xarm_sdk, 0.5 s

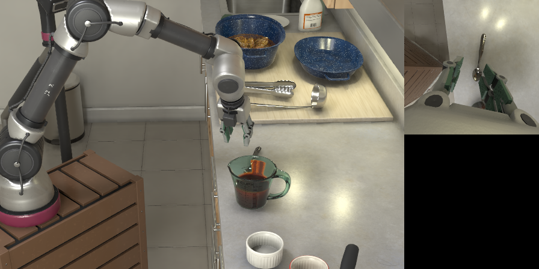R 617 407 1036, -16 37 -91, 92 39 -1, 46. Camera 1689 -877 1967, -60 64 -49, 73 68 0
arm.set_servo_cartesian([617.1, 407.4, 1036.1, -179.6, -23.8, 112.6])
arm.set_gripper_position(352)

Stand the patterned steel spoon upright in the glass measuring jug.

arm.set_servo_cartesian([632.0, 458.2, 1001.2, -181.7, -21.0, 118.5])
